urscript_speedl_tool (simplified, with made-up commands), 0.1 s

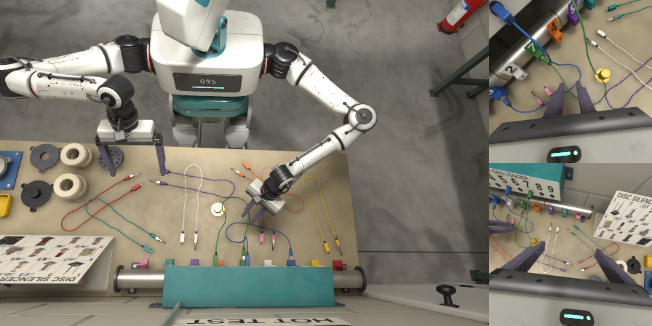R -230 836 251, 2 90 -44, -100 0 -4, 128. L 117 1100 160, -31 88 -37, -76 0 65, 29. Base. Camera 1214, 9 94 32, 100 -9 0

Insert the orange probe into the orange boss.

right: speedl(in_tool([0.000, 0.000, 0.000, 0.00, 0.00, 0.00]), a=5)
right: rq_move(0)
left: speedl(in_tool([-0.067, 0.055, -0.030, -0.36, -0.03, 0.65]), a=5)
left: rq_move(197)
set_base([0.000, 0.000, 0.00])
